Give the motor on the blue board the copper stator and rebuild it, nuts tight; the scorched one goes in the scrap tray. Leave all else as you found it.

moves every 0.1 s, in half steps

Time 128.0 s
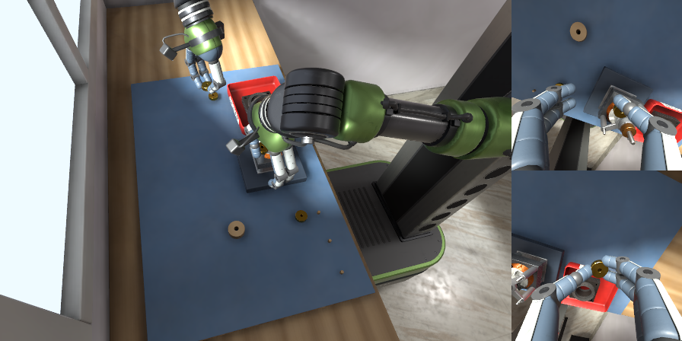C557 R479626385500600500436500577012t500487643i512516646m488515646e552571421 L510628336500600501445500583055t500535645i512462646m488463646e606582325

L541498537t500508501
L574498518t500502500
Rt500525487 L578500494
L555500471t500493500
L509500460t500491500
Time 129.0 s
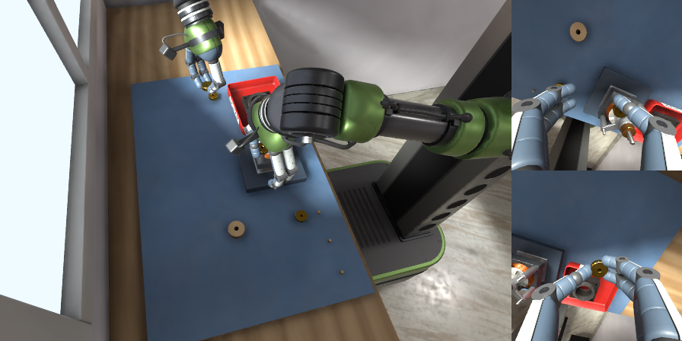C557 R479626385500600500436500577012t500486643i512515646m488515646e552571421 L510628336500600501445500583055t500535645i512462646m488463646e606582325

L541498537t500508500
L574498518t500503500
L576500496t500499500
L555502471t500493500
L509502460t500491500
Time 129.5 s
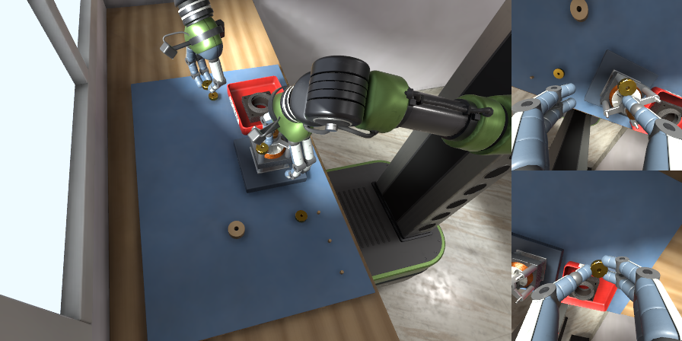C557 R480625386500600500436501577012t500486643i512515646m488515645e552571421 L520628339499600500445499583064t500544645i512462646m488463646e616583326

L461500465
L434500484t500498500
L426498508
Rt500523488i500477489 L451498529t500507501
L495498542t500510501
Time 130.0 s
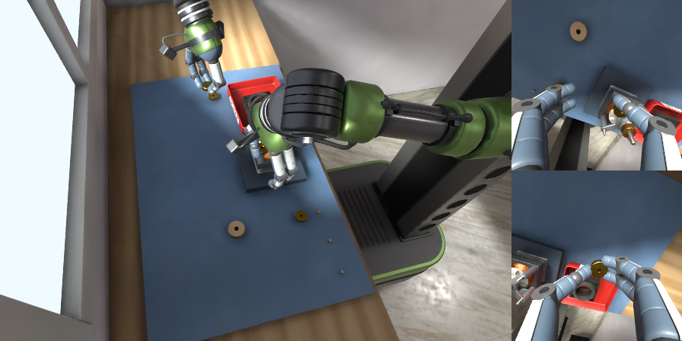C557 R479626385500600500436500577012t500486643i512515646m488515645e552571421 L510628336500600501445500583055t500534645i512462646m488463646e606582325

Rt500523489 L541498537t500509501
Ri500476489 L576498518t500503500
Rt500524488 L578500494
Ri500477489 L557502469t500494500
L509502458t500491500
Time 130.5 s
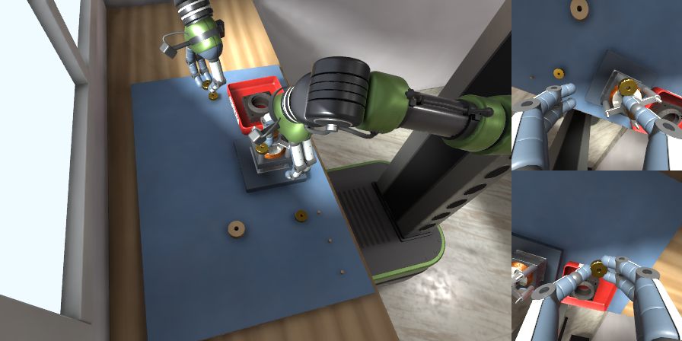C557 R480625386500600500436501577012t500486643i512515646m488514645e552572421 L520628339499600500445499583064t500544646i512462646m488463646e616583326

L459500463
L430500484
Rt500523488 L424498510t500501500
L451498531t500506500
L495498544t500508500
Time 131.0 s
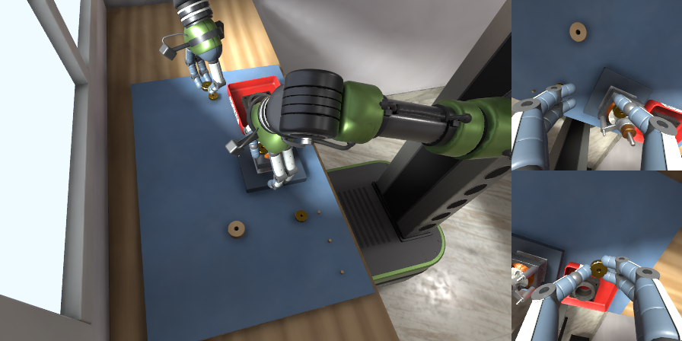C557 R479626385500600500436500577012t500486643i512515646m488514645e552571421 L510629336500600501445500583057t500536645i512462646m488463646e606582325

L543498537t500505500
L580498518t500501500
L582500492
L561502465t500493500
L511500454t500491500
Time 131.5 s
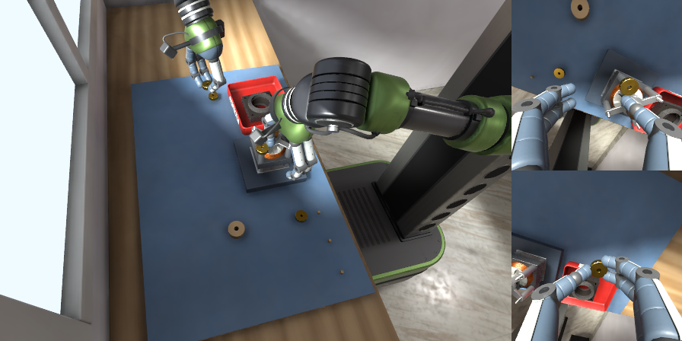C557 R480625386500600500436501577012t500486643i512515646m488514645e552571421 L521628339499600500445499583062t500542645i512462646m488463646e617583326

L459500459t500496500
L426500480t500499500
L420500508
L447498535t500504501
L493498554t500505501
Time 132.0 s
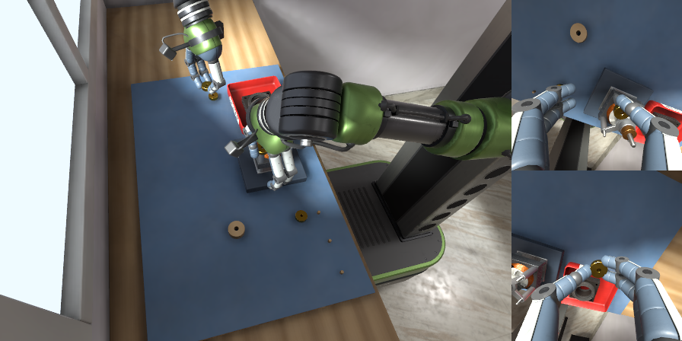C557 R479626385500600500436500577012t500486643i512515646m488514645e552571421 L510629336500600501445500583058t500538645i512462646m488463646e606582325

L525496551t500502500
Rt500523489 L529498533
Lt500499500
hold
hold
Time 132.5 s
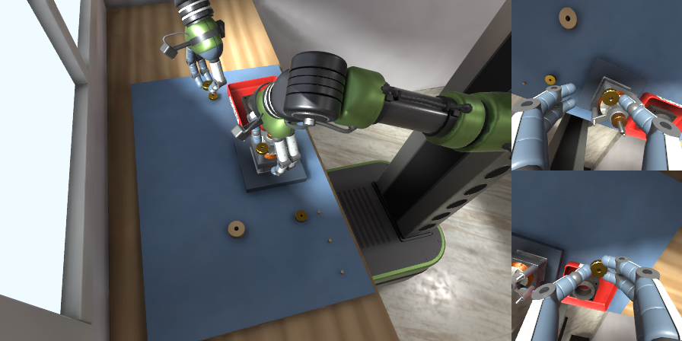C557 R480625385500600500436500577012t500486644i512515646m488514645e552571421 L513629342500600500445500583061t500540646i512462646m488463646e608582326

Lt500498500
hold
L522498495
L554498487
L569500474t500497499
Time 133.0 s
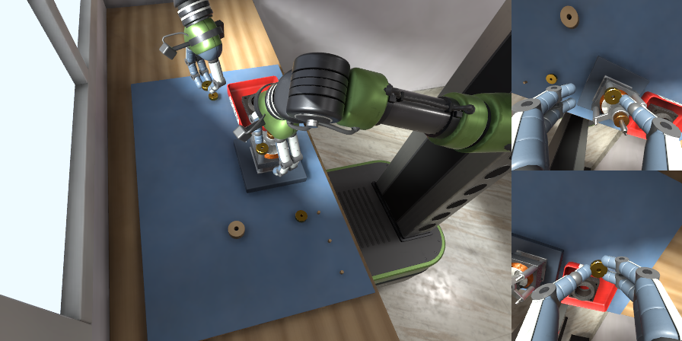C557 R479626385500600500436501577012t500485644i512515646m488514645e552571421 L515628342500600501445499583064t500543646i512462646m488463646e611583326

L557500457
L511500452t500493499
L461500457t500498500
L428500480t500501500
L420498508t500502501
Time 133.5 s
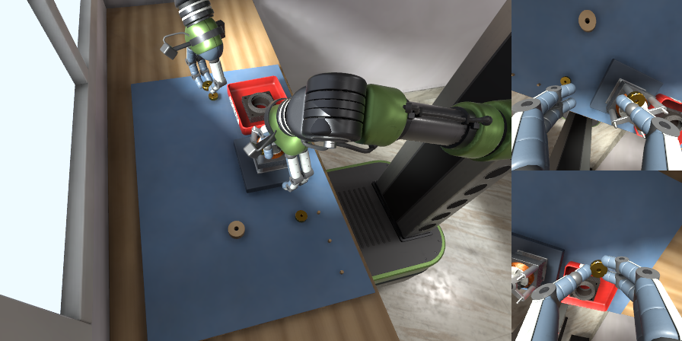C557 R480625385500600500436500577012t500485644i512515646m488514645e552571421 L516629334500600501445499583056t500536645i512462646m488463646e611583325

L447498533
L495498548t500505501
L545498541t500502500
L582498520
L582498494t500498500
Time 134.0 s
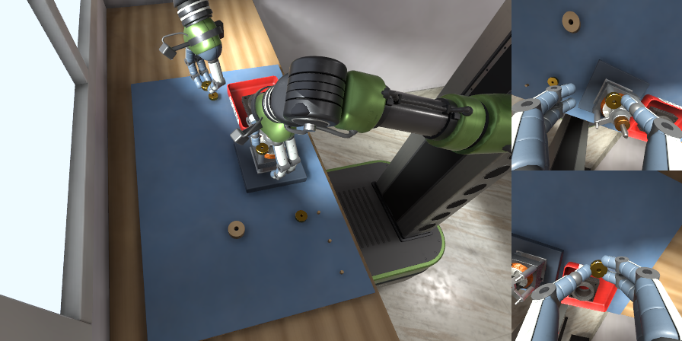C557 R479626385500600500436501577012t500485644i512515646m488514645e552572421 L514629341499600500445499583067t500546646i512462646m488463646e611583326

Rt500522489i500478489m500477488 L561500466t500492500
L511500454t500490499
L459500457t500496500
Rt500524489i500477489m500477488 L426500480t500499500
L422498508t500501500
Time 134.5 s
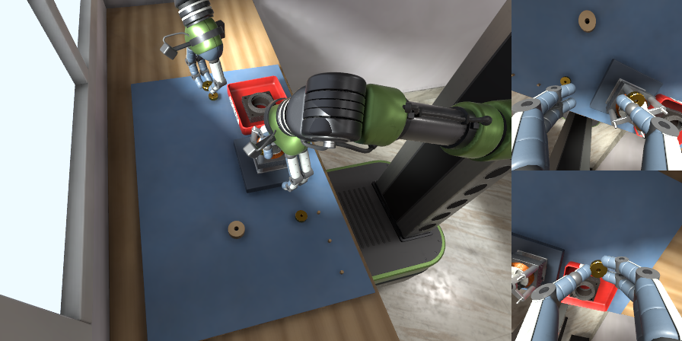C557 R480625385500600500436500577012t500485644i512515645m488514645e552571421 L516629334500600501445499583056t500535645i512462646m488463646e611583325

L449498533t500504500
L497498548t500505500
L545498539t500502500
Ri500479490m500478489 L580498520
L582498492t500498500
